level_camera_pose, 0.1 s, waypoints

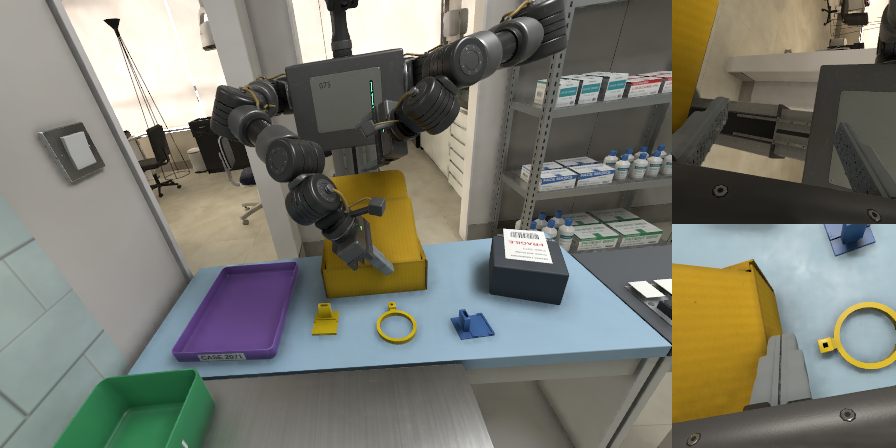R 48 383 481, 57 82 3, -3 6 -100, 0. L 37 195 699, -56 45 70, 2 -83 55, 90. Base. Camera 464, -7 49 87, 99 14 0
R512596370557582503497506400000 L509549425444545570502417555090 B500500500

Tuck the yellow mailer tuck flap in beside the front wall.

R512596371557582491497491400005 L509559429445553564502424565090
